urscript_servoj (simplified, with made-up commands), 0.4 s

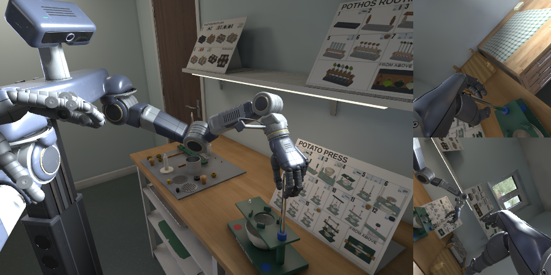R joints 81 70 -4 102 117 -102 -34, 321 -360 539, 67 23 -71, 36 73 58, 96, tips 15 -12 123, 21 106 124, 4 106 125, -13 107 122, -28 104 102. L joints -1 72 -27 50 50 -85 -31, 643 -11 280, 0 0 -100, -51 86 0, 25, tips 15 -28 124, 24 -68 125, 6 -67 125, -10 -40 63, -21 -39 57. Torso joints 708. Base. Camera 569 -629 675, -19 91 -37, 98 18 -6
right: servoj([1.4112, 1.2249, -0.0783, 1.7810, 2.0505, -1.7884, -0.5919])
right: rq_move(0)
right: set_thumb([0.015, -0.012, 0.123])
right: set_index([0.021, 0.106, 0.124])
right: set_middle([0.004, 0.106, 0.125])
right: set_ring([-0.013, 0.107, 0.122])
right: set_little([-0.028, 0.104, 0.102])
left: servoj([-0.0235, 1.2589, -0.4778, 0.8667, 0.8643, -1.4788, -0.5443])
left: rq_move(189)
left: set_thumb([0.015, -0.028, 0.124])
left: set_index([0.024, -0.068, 0.125])
left: set_middle([0.006, -0.067, 0.125])
left: set_ring([-0.010, -0.040, 0.063])
left: set_little([-0.021, -0.039, 0.057])
set_torso([0.708])
set_base([0.000, 0.000, 0.0000])

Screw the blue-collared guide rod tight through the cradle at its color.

left: servoj([-0.0029, 1.1759, -0.4582, 0.9967, 0.7717, -1.4311, -0.2668])
left: rq_move(183)
left: set_thumb([0.015, -0.026, 0.124])
left: set_index([0.024, -0.068, 0.126])
left: set_middle([0.006, -0.068, 0.126])
left: set_ring([-0.010, -0.040, 0.066])
left: set_little([-0.021, -0.039, 0.059])
set_base([0.000, 0.000, 0.0005])
